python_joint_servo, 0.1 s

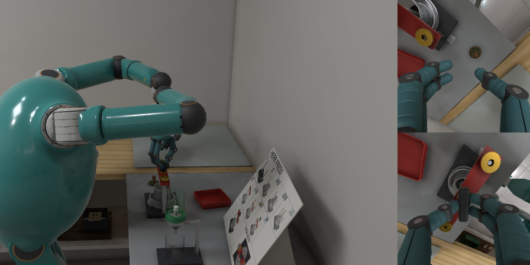R joints 100 51 -76 118 96 -85 -111, 372 -68 968, 0 0 -100, -94 -35 0, 11, tips 0 -14 145, 12 14 146, -12 13 147. L joints 98 51 -71 111 -84 91 -169, 411 81 981, 0 0 -100, -34 94 0, 34, tips 0 26 146, 12 -25 147, -12 -25 146. Torso joints 467. Base. Camera -222 -1668 1655, 39 86 -32, 92 -40 5
right.servo_j([1.753, 0.884, -1.323, 2.067, 1.673, -1.489, -1.942])
right.gripper.move(0.011)
right.move_thumb(0.000, -0.014, 0.145)
right.move_index(0.012, 0.014, 0.146)
right.move_middle(-0.012, 0.013, 0.147)
left.servo_j([1.704, 0.884, -1.237, 1.936, -1.475, 1.580, -2.948])
left.gripper.move(0.034)
left.move_thumb(0.000, 0.026, 0.146)
left.move_index(0.012, -0.025, 0.147)
left.move_middle(-0.012, -0.025, 0.146)
torso.move(0.467)
base.move(0.000, 0.000, 0.000)

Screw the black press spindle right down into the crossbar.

right.servo_j([1.755, 0.882, -1.322, 2.063, 1.675, -1.490, -1.927])
right.gripper.move(0.000)
right.move_thumb(0.000, 0.009, 0.132)
right.move_index(0.012, -0.007, 0.137)
right.move_middle(-0.012, -0.008, 0.137)
left.servo_j([1.704, 0.884, -1.237, 1.935, -1.475, 1.580, -2.949])
left.gripper.move(0.035)
